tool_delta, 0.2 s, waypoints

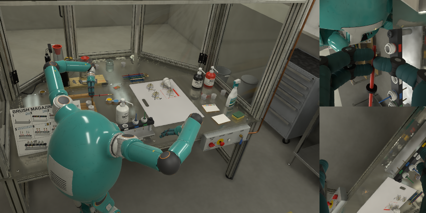R 180 991 1055, -31 91 26, -86 -39 34, 126, tips 0 -75 146, 12 74 147, -12 74 147. L -355 1046 1507, 19 48 -86, -7 88 47, 0, tips 0 9 129, 12 -7 131, -12 -7 130. Base. Camera 1334, 6 58 81, 99 -11 0

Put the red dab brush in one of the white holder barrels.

R500500501t500500500i500500500m500500500 L492493508506500482500t500495496i500504498m500503499 B500500500
